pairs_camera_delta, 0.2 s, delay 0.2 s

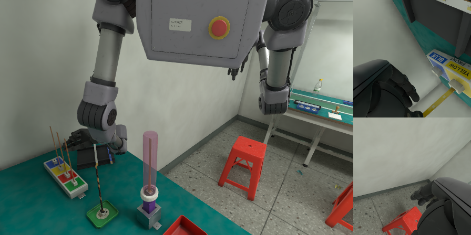R 298 -225 1020, -8 89 44, 13 -43 89, 96, tips 15 -12 123, 26 105 124, 5 106 125, -16 106 122, -40 102 103. L -473 135 826, -68 35 -64, 73 20 -66, 15, tips 15 -32 124, 22 -62 125, 5 -61 125, -11 -41 63, -27 -37 58. Base. Camera 643, 8 -89 -44

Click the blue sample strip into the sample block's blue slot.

R: position x=+0 y=+0 z=+0 | L: position x=+20 y=-6 z=+20 rotation rx=+0.3 ry=+8.2 rz=-16.0 grip=-1 thumb thumb_x=+0 thumb_y=+0 thumb_z=+0 index index_x=+0 index_y=+0 index_z=+0 middle middle_x=+0 middle_y=+0 middle_z=+0 ring ring_x=+0 ring_y=+2 ring_z=+3 little little_x=+0 little_y=+0 little_z=+1 | base forward=+0 left=+0 turn_left=+0.0
